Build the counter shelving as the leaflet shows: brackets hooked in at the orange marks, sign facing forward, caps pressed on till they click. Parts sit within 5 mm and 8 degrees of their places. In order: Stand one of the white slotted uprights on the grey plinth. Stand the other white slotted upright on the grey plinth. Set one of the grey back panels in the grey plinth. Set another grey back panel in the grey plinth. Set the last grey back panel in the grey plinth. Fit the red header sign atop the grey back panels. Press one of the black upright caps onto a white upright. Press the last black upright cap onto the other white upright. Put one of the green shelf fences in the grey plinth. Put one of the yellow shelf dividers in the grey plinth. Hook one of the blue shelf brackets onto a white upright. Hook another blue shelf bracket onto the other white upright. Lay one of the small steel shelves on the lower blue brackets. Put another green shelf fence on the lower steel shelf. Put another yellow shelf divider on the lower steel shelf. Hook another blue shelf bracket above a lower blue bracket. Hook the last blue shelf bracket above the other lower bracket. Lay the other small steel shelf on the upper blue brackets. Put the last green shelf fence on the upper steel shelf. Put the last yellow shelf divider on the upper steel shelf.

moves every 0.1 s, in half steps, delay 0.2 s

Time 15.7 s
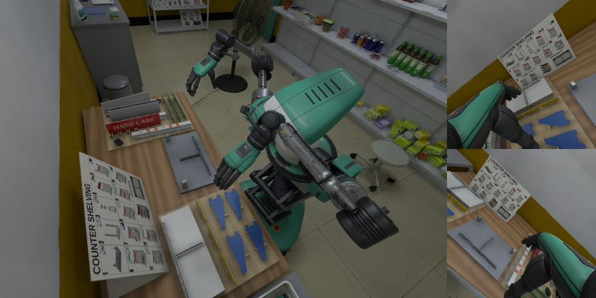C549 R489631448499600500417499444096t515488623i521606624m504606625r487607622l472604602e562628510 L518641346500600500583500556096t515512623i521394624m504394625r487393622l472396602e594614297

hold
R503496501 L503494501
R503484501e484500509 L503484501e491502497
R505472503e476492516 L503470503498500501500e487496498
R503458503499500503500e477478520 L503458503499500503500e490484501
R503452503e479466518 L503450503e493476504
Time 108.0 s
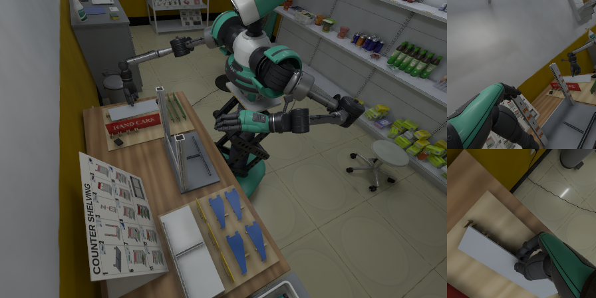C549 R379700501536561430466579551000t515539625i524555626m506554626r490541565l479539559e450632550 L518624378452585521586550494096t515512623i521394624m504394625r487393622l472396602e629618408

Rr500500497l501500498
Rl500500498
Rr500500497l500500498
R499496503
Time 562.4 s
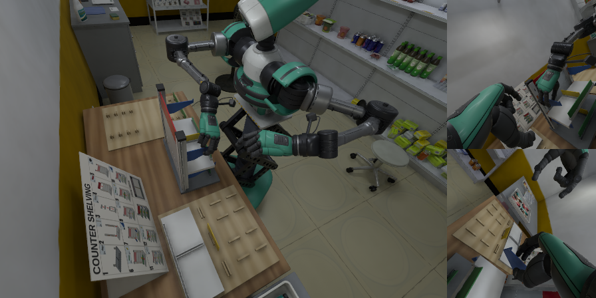C549 R496650379471592475537487408022t515528624i524565625m506565625r490540562l479539556e456606485 L530623356452585521586550494047t516496623i515411624m506456574r490460566l479461560e643607388

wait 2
Lt499501501i500499500m500500501
Lt500504502i502495501m499499510
Lt500509501i505490501m498493529
Lt500512500i506487500m499465546
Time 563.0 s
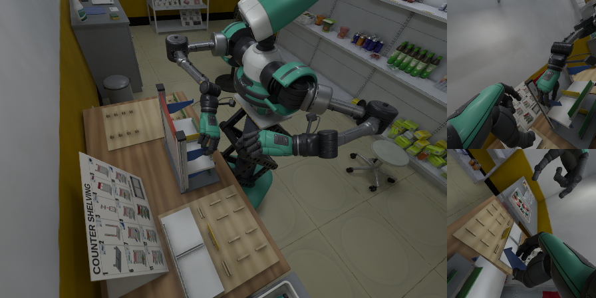C549 R496650379471592475537487408022t515528624i524565625m506565625r490540566l479539559e456606485 L531623356452585521586550494048t515496623i515411624m506456574r490460566l479461560e643607388

Lt500512499i506492500m500446538
Li504494499m501449520
Lm502469503
Lm501487500
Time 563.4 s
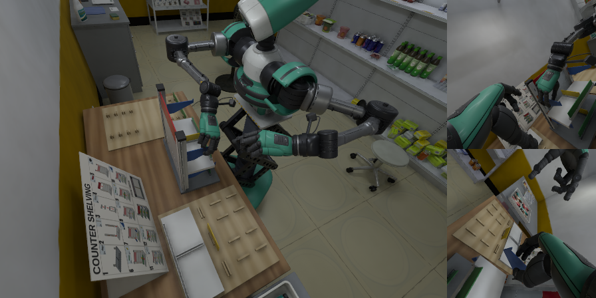C549 R496650379471592475537487408022t515528624i524565625m506565625r490540566l479539559e456606485 L531623356452585521586550494083t515509624i521396625m504425622r490460566l479461560e643607388

hold
hold
R500476500 L485494486506494506500t500491501i500505501m500506499
R500448500e502466499 L466486469515488512500t500485501i500510501m500511499
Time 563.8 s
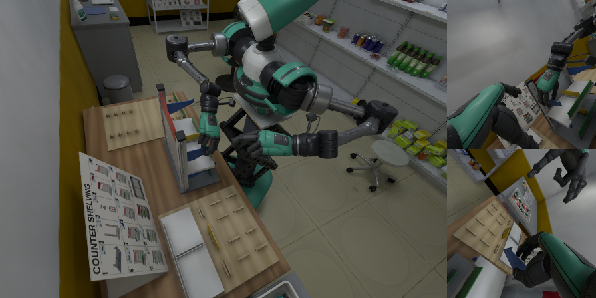C549 R496650379471592475537487408022t515528624i524565625m506565625r490540566l479539559e456606485 L531623356452585521586550494096t515512623i523394624m506394626r490460566l479461560e643607388

R499418498e503448501 L445478449523482520500t500485501i500512501m500512500
R497400499 L432474434529478524500t500487500i500512500m500513500
R499384498 L420474424532472527500t500487500i500511500m500513500e463518432
R499372498 L416478418535468528500t500486500i500511500m500512500
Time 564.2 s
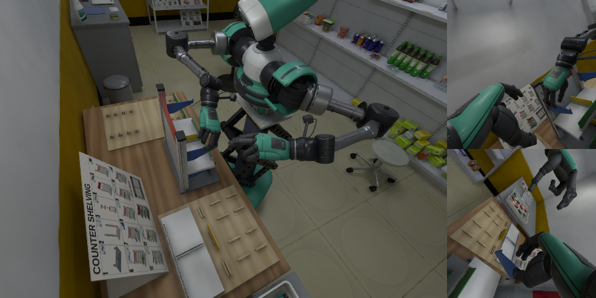C549 R496641379471592475537487408022t515528624i524565625m506565625r490540566l479539559e457600485 L524620351444579524582557505079t515499624i523404626m506404625r490460566l479461560e640607383

R500368500 L415490415535464524500t500486500i500511500m500512500
R497368503 L418504411537462517500t500489500i500511500m500512500
R494370513499502498500e516444503 L420518411537460511500t500492500i500512500m500512500
R492372526497506497500e511448515 L424532411538458506500t500498500i500505500m500505500
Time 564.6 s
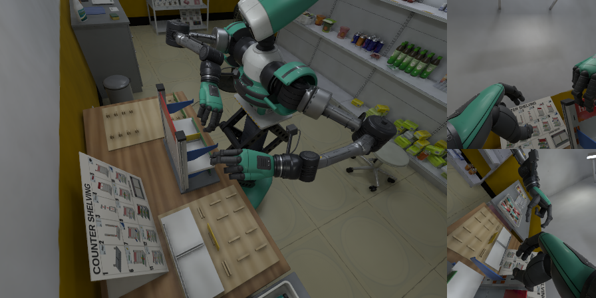C549 R496616379471592475537487408022t515528624i524565625m506565625r490540566l479539559e459589485 L507616335426561528567565536048t515482624i523419626m506420625r490460566l479461560e631610369

R485380543494508496500e504454532 L430544416536456501500t500498500i500506500m500504500
R481392557494510494500 L435552420534458495500t500498499i500502499l500500499
R475404570494512494500 L443560430530460490500t500501500i500501500m501500500l501500500
R475418576495512491500 L448568439529460486500t500496499i500502499m500502499r500499499l500500499
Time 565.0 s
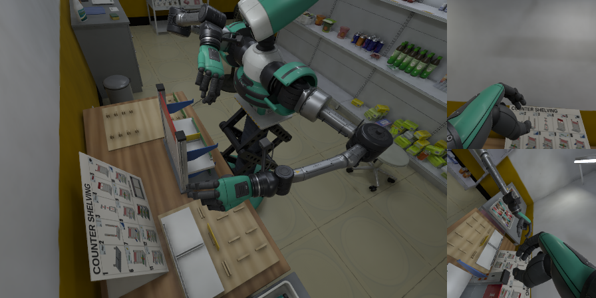C549 R495591384472592474534485407022t515528624i524565625m506565625r490540566l479539559e461579488 L491622317417551521550554568032t515476624i523429626m506430625r490460566l479461560e620608356

R471428583492514490500 L454580446530460482500t500500501i500501500m500501500r500499500l500500501
R468436595492516490500e489492582 L458594449530458475500t500498500l500499500
R463450609492518488500e487504595 L464600455528456470500t500494499i500503500m500503500r500500498l500499498
R462466620489520487500e489518611 L471602463527456466500t500501500i500500501m500499500r500501500l501500500
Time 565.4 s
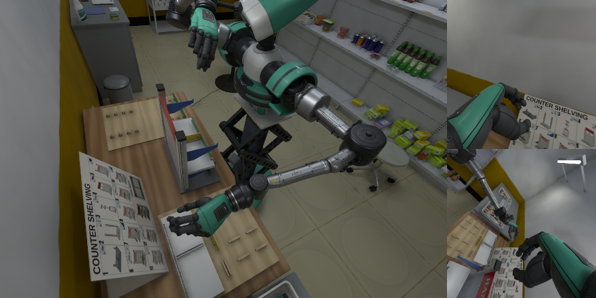C549 R490573399475592472525478406022t515528624i524565625m506565625r490540566l479539559e459575499 L480635303417555510532533589027t515473624i523432625m506432625r490460565l479461559e606603348

R460484625489520487500 L481600475525458460500m500499500r500500501l500501501e423536479
R458496628489520487500 L491598486521458457500i500499500
R458500626491520486500 L499588496519460456500
R458500626491520486500 L508584504516460454500
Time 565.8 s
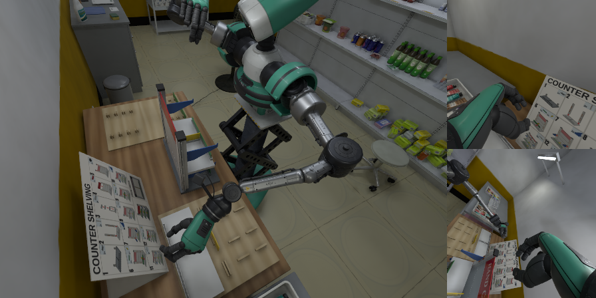C549 R482565422478592467511469406022t515528624i524565625m506565625r490540566l479539559e457578521 L474657295430572499509510599026t515473624i523432626m506432625r490460566l479461559e591611343

R458500626491520486500 L514570510513462451500
R458500628489520485500e556548625 L518558517513464449500
R458502628489520485500 L523546524511464450500
R458500628489522487500 L525536530507466451500
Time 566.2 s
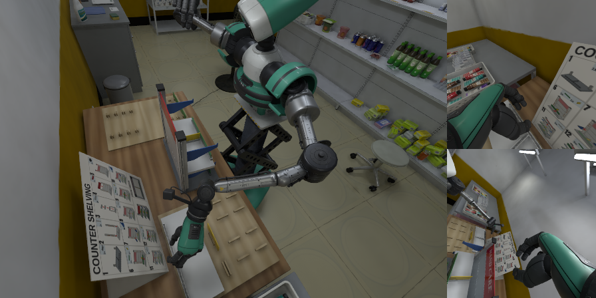C549 R474565448481591463494461408022t515528624i524565625m506565625r490540566l479539559e461588546 L476674295457590493483500599028t515475624i523432625m506432625r490459566l478461560e576617341

R458506628491520486500 L527538529506470454500
R460512625491520486500 L523548526506476460500
R461526623489520487500e652524590 L516552518503482472500
R462540620489520487500 L509550508
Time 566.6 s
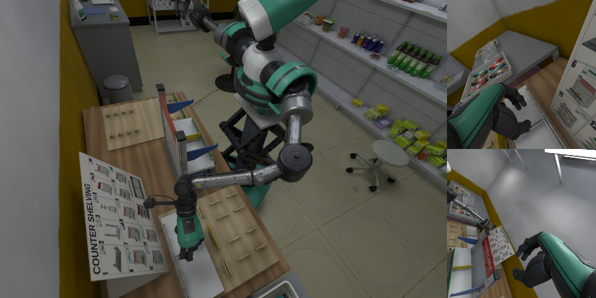C549 R466566473484589457478455414022t515528624i524565625m506565625r490540566l479539559e479597570 L483683300490599492461503592028t515475624i523432625m506432625r490459566l478461560e560621343

R464556613490518489500 L504536501
R467572604492518488500 L502516499
R473588591492516490500 L500504500
R479604575493512492500
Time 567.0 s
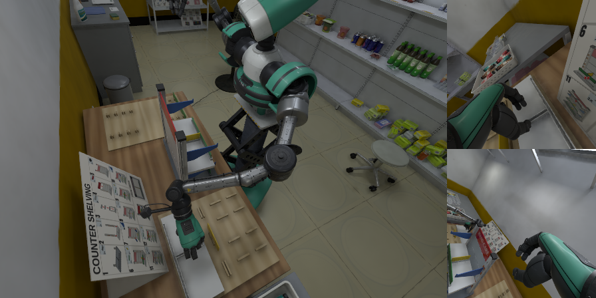C549 R458573497486587453462451421022t515528624i524565625m506565625r490540566l479539559e511602585 L485693302503600494455507589028t515475624i523432625m506432625r490459566l478461560e553626346

R484616552496508495500
R491624530
R496624514502502499500
R501618504502502499500
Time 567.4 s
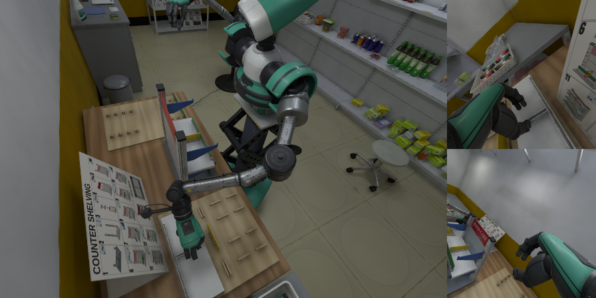C549 R454594512487585449453449428022t515528624i524565625m506565625r490540566l479539559e533610585 L485694302503600493455507589028t515475624i523432625m506432625r490459566l478461560e553626346

R503600501
R503574501
R500544500
R500518500
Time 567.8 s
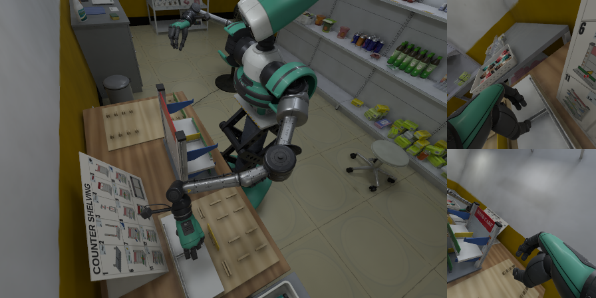C549 R453617514487585449452450428022t515528624i524565625m506565625r490540566l479539559e543616583 L485694302503600493455507589028t515475624i523432625m506432625r490459566l478461560e553626346

hold
hold
hold
hold
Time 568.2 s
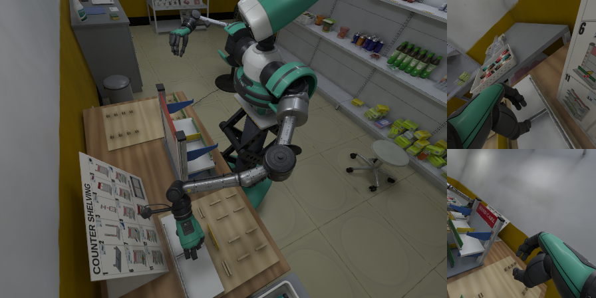C549 R453623514487585450452450428022t515528624i524565625m506565625r490540566l479539559e545616582 L485694302503600493455507589028t515475624i523432625m506432625r490459566l478461560e553626346

L501522502502500499500e492500503
L501542504
L501546504
L501536502499500498500
L500524500
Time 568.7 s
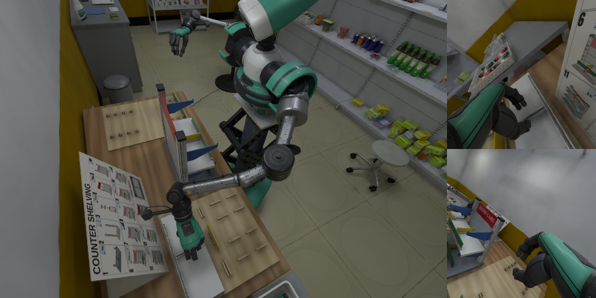C549 R453623514487585450452450428022t515528624i524565625m506565625r490540566l479539559e545616582 L485698303504600494455507589028t515475624i523432625m506432625r490459566l478461560e552626347

L500516500
L500508500
hold
hold
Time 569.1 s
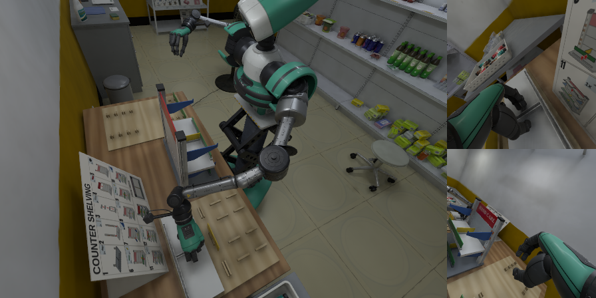C549 R453623514487585450452450428022t515528624i524565625m506565625r490540566l479539559e545616582 L486703303504600494455507589028t515474624i523432625m506432625r490459566l478461560e550629348

hold
Lt500496500i500505500m500504500
hold
Lt500495500i500505500m500504500
L502506499t500496500i500505500m500504500
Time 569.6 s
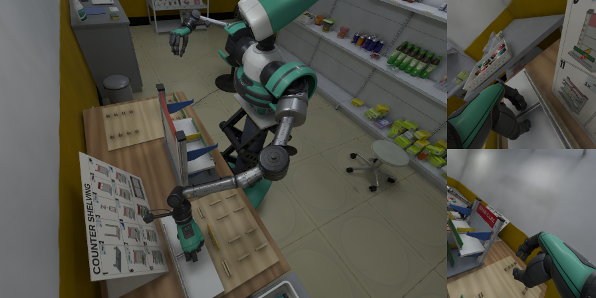C549 R453623514487585450452450428022t515528624i524565625m506565625r490540566l479539559e545616582 L485703303504600494455507589024t515473624i523434625m506434625r490459566l478461560e550629348

Lt500496500i500505500m500504500
Lt500496500i500505500m500504500
Lt500495500m500505500
Lt500495500i500500499m500505500
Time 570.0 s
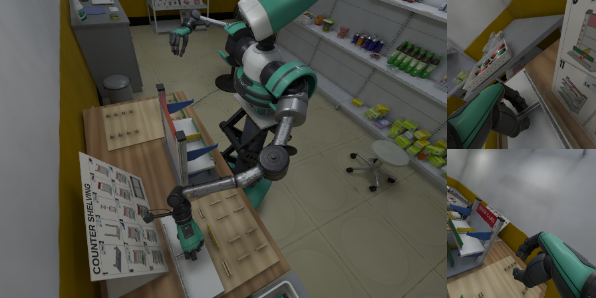C549 R453623514487585450452450428022t515528624i524565625m506565625r490540566l479539559e545616582 L485703303504600494455507589015t515469624i524440626m506439625r490459566l478461560e550629348

Lt500495500m500501500
Lt500495500i500499500m500499500
Lt500495500
Lt500494500i500499501
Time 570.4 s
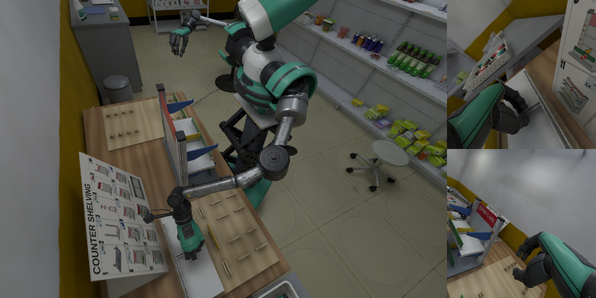C549 R453623514487585450452450428022t515528624i524565625m506565625r490540566l479539559e545616582 L485703303504600494455507589009t515465625i524440625m506441626r490459566l478461560e551629348

Lt501495498i500502499m500504498r500500499
Lt501487495i499507498m499508497r500500497l501499498
Lt502480491i498511496m499512495
Lt503478490m499512494r500500497l501500497
Lr500500497l501500497
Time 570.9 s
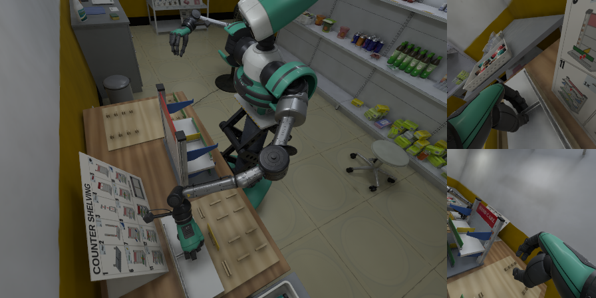C549 R453623514487585450452450428022t515528624i524565625m506565625r490540566l479539559e545616582 L485704303504600494455507589006t515462624i524441625m506441625r490459565l479461559e550629348

hold
Lm500511495r500500497l500500498
Ll500500498
Lr499500497l500500498
L502490499
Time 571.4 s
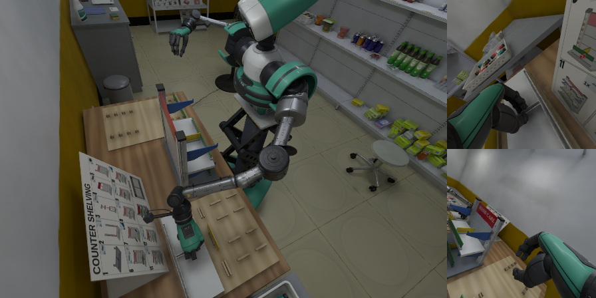C549 R453623514487585450452450428022t515528624i524565625m506565625r490540566l479539559e545616582 L485704303504600494455507589004t515461624i523442625m506442625r491460560l479461555e550629348

L502468499t502479491r500499498l500499498
L499432498
L500400500
L500378500r499499499l500499499
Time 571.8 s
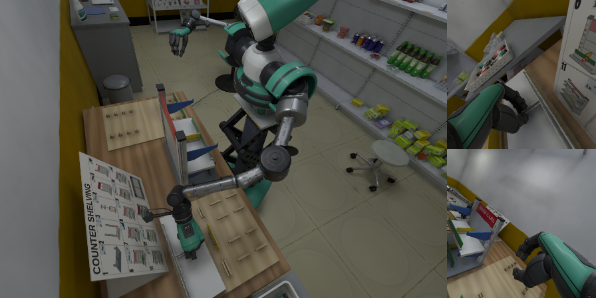C549 R453623514487585450452450428022t515528624i524565625m506565625r490540566l479539559e545616582 L486700303504600494455507589005t515461624i523441625m507442625r490459558l479460553e551628348

L502370499e518450484
L500368500e510450486
L500368500r500499499l500499499e507452489
L501370502e502458493
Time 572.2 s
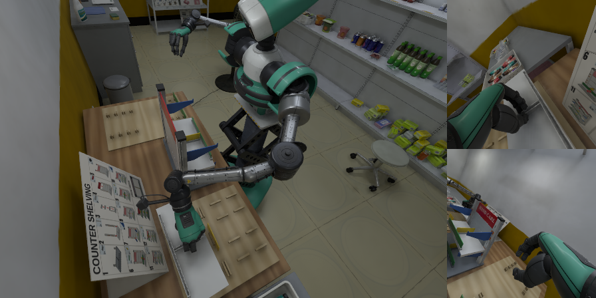C549 R453623514487585450452450428022t515528624i524565625m506565625r490540566l479539559e545616582 L486676303504600494455507589005t515461624i523441625m507442625r490458557l478459552e555620344

L499368504500502500500e501458496
L499368511500508500500e503458497
L499372522500518500500e505458496
L499374536500528500500e518462496
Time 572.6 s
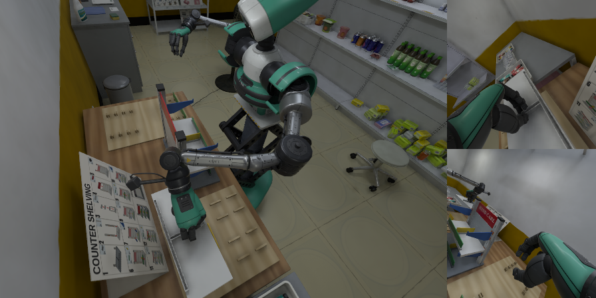C549 R453623514487585450452450428022t515528624i524565625m506565625r490540566l479539559e545616582 L485650303504600494456507589005t515461624i523441625m507442625r490458556l478458551e557611343

L499380549502538499500e524462496
L501386559502548499500
L500394570500558500500
L499408574500562500500
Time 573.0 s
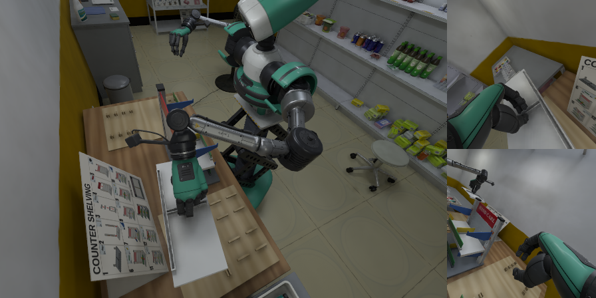C549 R453623514487585450452450428022t515528624i524565625m506565625r490540566l479539559e545616582 L485625311502600494476507597005t515461624i523441625m507442625r490458556l478458551e560603342

L498424577500564500500
L498444577500564500500
L496462577501564502500
L496478577503562501500e531496498
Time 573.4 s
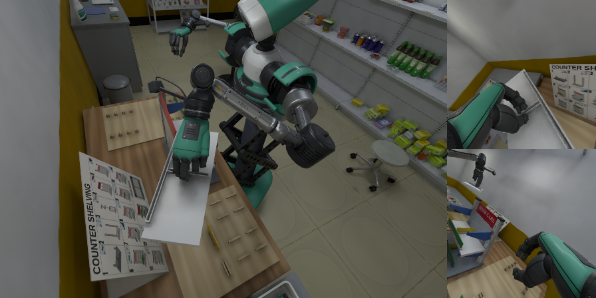C549 R453623514487585450452450428022t515528624i524565625m506565625r490540566l479539559e545616582 L485608326500600493519507598005t515461624i523441625m507442625r490458556l478458551e566598341

L498490577502562499500e535498499
L499498578502564499500
L499498578503564501500
L498500577503564501500
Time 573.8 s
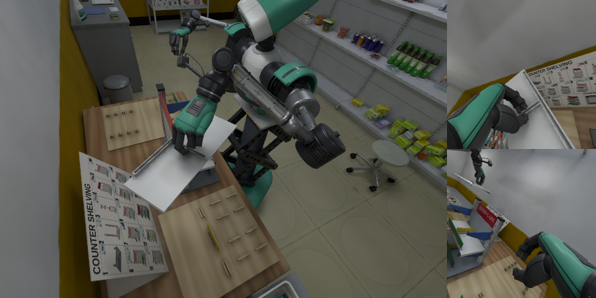C549 R453623514487585450452450428022t515528624i524565625m506565625r490540566l479539559e545617582 L485604341497600493559507580005t515461624i523441625m507442625r490457556l478458551e572598341

L496498577503564501500
L496500577502564499500
L496498577502564499500
L496498577503564501500
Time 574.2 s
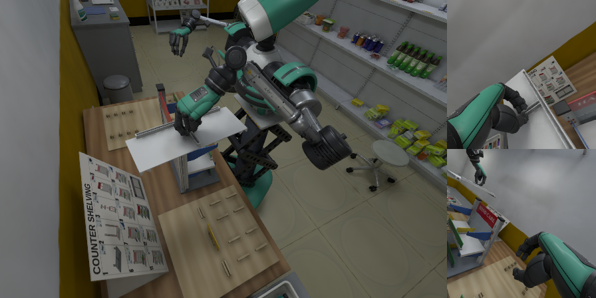C549 R453623514487585450452450428022t515528624i524565625m506565625r490540566l479539559e545616582 L484604357494600496588507546005t515461624i523441625m507442625r490457556l478458551e577599341

L496498577503564501500
L496500577503564501500e491502499
L496500575503564501500e481502500
L496500575504562499500e474504498
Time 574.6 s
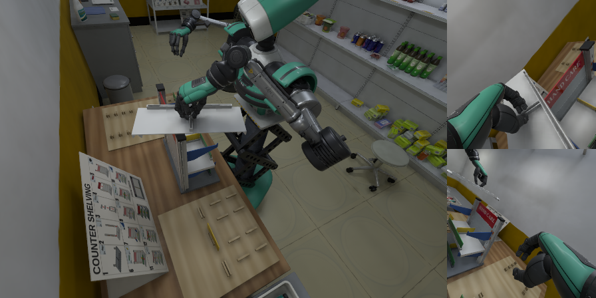C549 R453623514487585450452450428022t515528624i524565625m506565625r490540566l479539559e545616582 L484604373493600498600507503005t515461624i523441625m507442625r490457556l478458551e577600341

L496502577504562499500e464506499
L494508578502564499500e458510499
L494512578503564501500e453508503
Re500504500 L496518575502564499500
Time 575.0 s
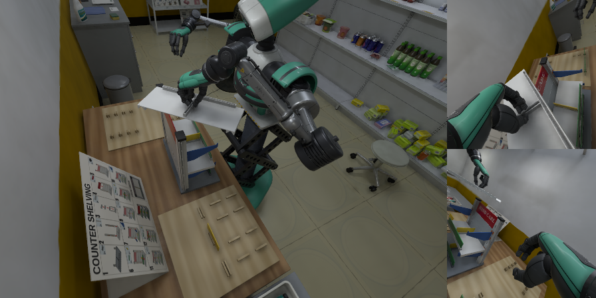C549 R453623514487585450452450428022t515528624i524565625m506565625r490540566l479539559e545616582 L483604388494600502591506460005t515461624i523441625m507442625r490457556l478458551e572600340

L496522577502564499500
L496534575502562499500
L495544573503560501500
L496562558502548499500t501479492i499509497m498512495r500499500
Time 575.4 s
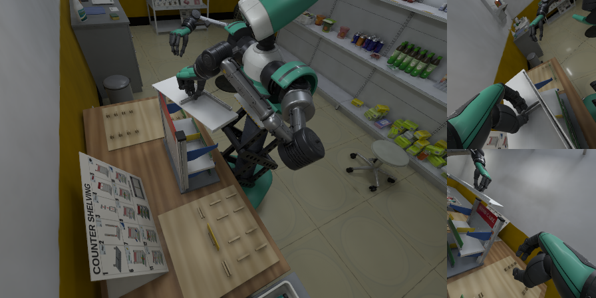C549 R453623514487585450452450428022t515528624i524565625m506565625r490540566l479539559e545617582 L483609404496600505564506424005t515461624i523441625m507442625r490457556l478458551e561603342

L499582534500528500500
L497592511e514534497
L492588496e522530495
L487572492e514524497
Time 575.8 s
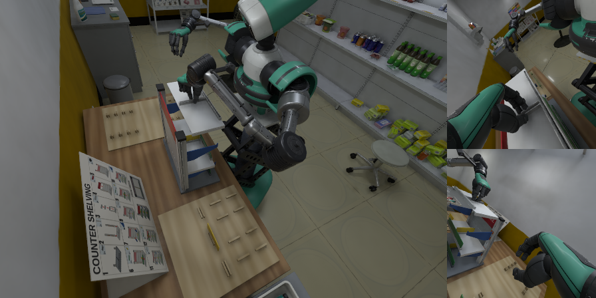C549 R453623514487585450452450428022t515528624i524565625m506565625r490540566l479539559e545617582 L482623414498600506540507409005t515461624i524442625m505442625r490457556l478458551e552609344

L485554492
L487534494
hold
hold
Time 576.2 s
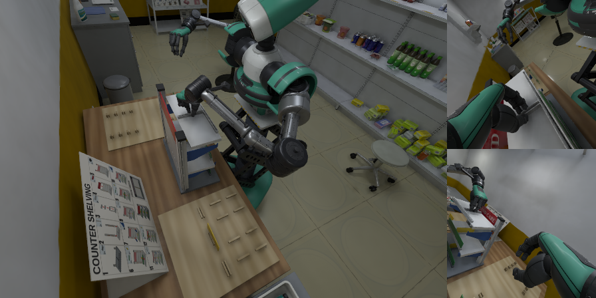C549 R453623514487585450452450428022t515528624i524565625m506565625r490540566l479539559e545617582 L480637413497600507540507409005t515461624i524441625m505442625r490457556l478458551e555615343

L500496500
hold
L500500500500502500500
L500504500
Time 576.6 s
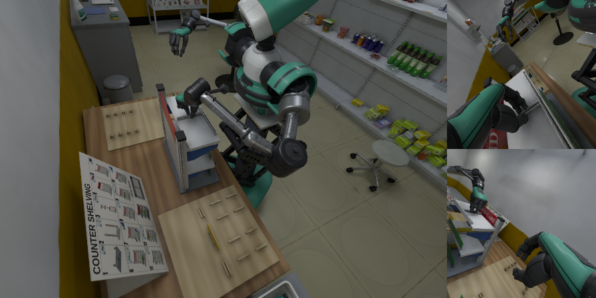C549 R453623514487585450452450428022t515528624i524565625m506565625r490540566l479539559e545617582 L479638413497600506540507409005t515461624i524442625m505442625r490457556l478458551e555616344

L500508500503504501500
L498508501503504501500
L497510497
L492512496500502500500
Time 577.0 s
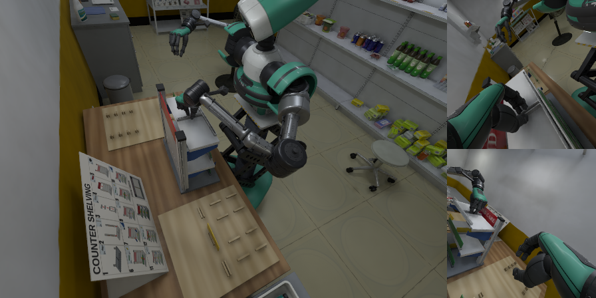C549 R453623514487585450452450428022t515528624i524565625m506565625r490540566l479539559e545617582 L479640413497600507538508408005t515461624i524442625m505442625r490457556l478458551e555616344

L492516496
L496516499
L498516501
L498514501
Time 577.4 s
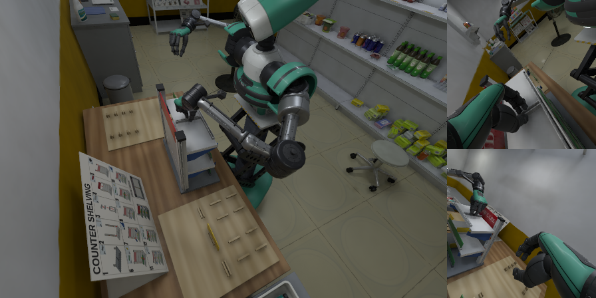C549 R453623514487585450452450428022t515528624i524565625m506565625r490540566l479539559e545617582 L478643412497600508537508408005t515461624i524442625m505442625r490457556l478458551e555618344

L497510499
hold
L499500498
hold
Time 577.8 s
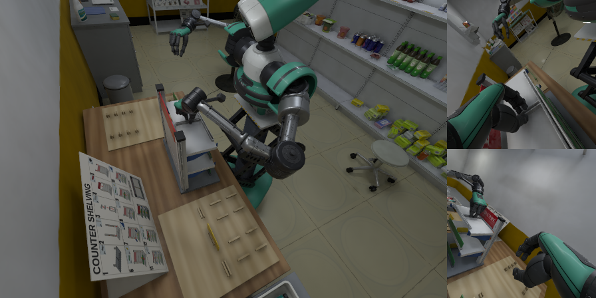C549 R453623514487585450452450428022t515528624i524565625m506565625r490540566l479539559e545617582 L477645412497600508537508408005t515461624i524442625m505442625r490457556l478458551e555619344

hold
hold
L500502500t501482493i499508498m500510495
Lt500492498i499503499m500504498
Lt500501500i500499500m500499500
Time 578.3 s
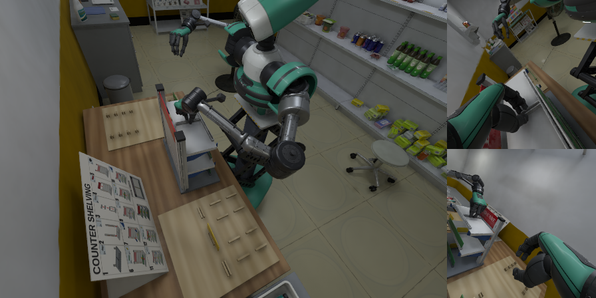C549 R453623514487585450452450428022t515528624i524565625m506565625r490540566l479539559e545617582 L477645412497600508537508408005t515461624i524441625m505442625r490457556l478458551e555619344

Lt500501500
Lt500502500i500498500m500499500
Lt499502500i500498500m500498500
Lt499506500i500496500m500496500
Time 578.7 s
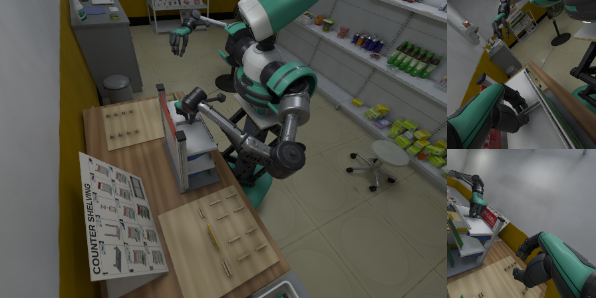C549 R453623514487585450452450428022t515528624i524565625m506565625r490540566l479539559e545617582 L478646412497600508537508408008t516463624i524440626m505440626r490457556l478458551e555619344

Lt499514500i500491500m500491500r500500503l500501501
Lt499515500i500493500m501493500r500502506l500502503
Lt499514500i500497500r500504505l501502506
Lt499510500r500502505l501501504
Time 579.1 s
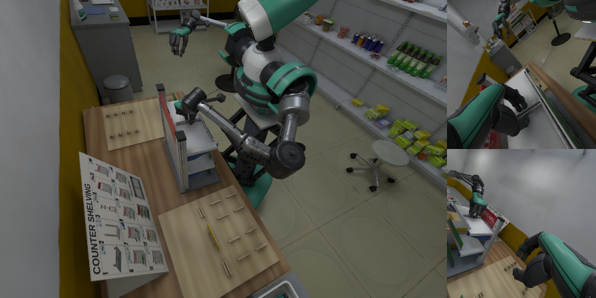C549 R453623514487585450452450428022t515528624i524565625m506565625r490540566l479539559e545617582 L477646412497600508537508408021t515469624i524433626m505434626r490457558l478458551e555619344

Lr500499503
Lr500499503l500500502
Lr500500502
Lt500502501
